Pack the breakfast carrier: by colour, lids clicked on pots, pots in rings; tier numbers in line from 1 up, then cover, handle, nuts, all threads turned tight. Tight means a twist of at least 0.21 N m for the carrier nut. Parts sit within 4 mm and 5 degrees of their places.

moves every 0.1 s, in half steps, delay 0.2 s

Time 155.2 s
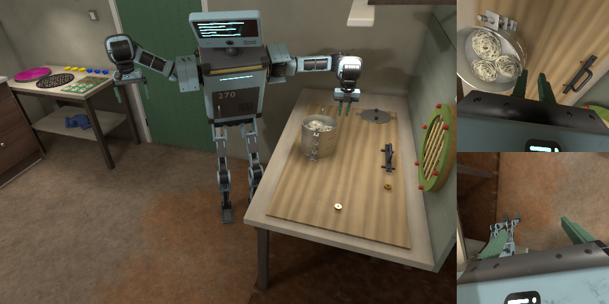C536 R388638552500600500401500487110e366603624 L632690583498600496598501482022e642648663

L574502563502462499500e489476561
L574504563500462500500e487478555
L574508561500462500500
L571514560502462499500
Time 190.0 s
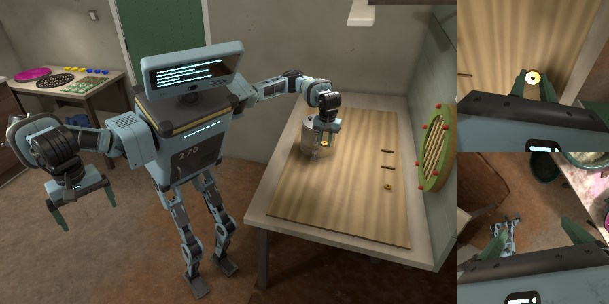C536 R402638383500600500421500439110e348603435 L593695535501600500409501542027e565645609

L494458574499472502500e451474548
L497470552500480500500e463480532
L498482532502488499500e478486518
L497494513
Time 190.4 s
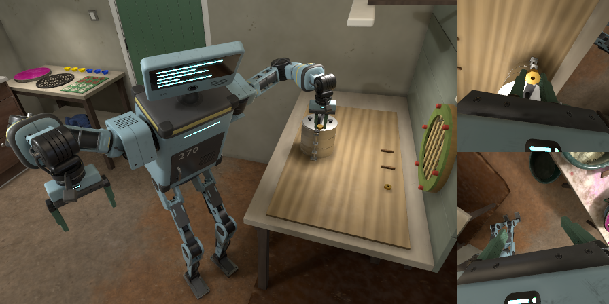C536 R402638383500600500421500439110e348603435 L592685552501600499402501520027e554638620

L501496504500498500500
hold
L500500500
hold
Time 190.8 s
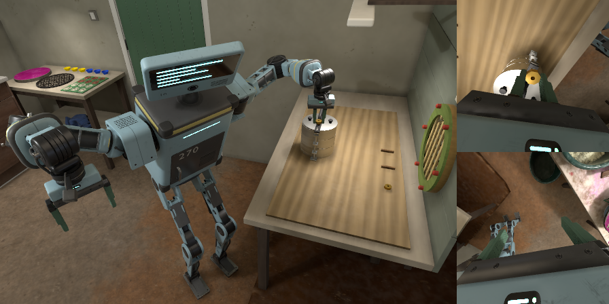C536 R402639383500600500421500439110e348604435 L592684555501600500401501516027e553637621

hold
hold
L500510506
L499522513501502502500
L499530511
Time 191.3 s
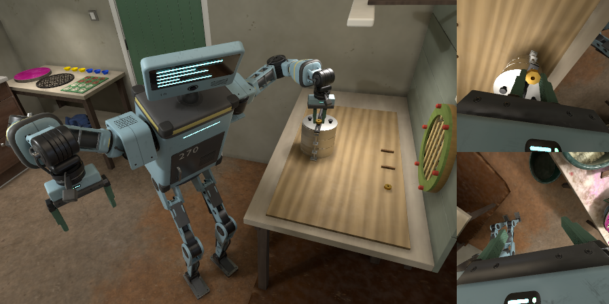C536 R402638383500600500421500439110e348603435 L592684555501600499401501516027e552637622

L500530506
L499526502
L500522500
L500518500
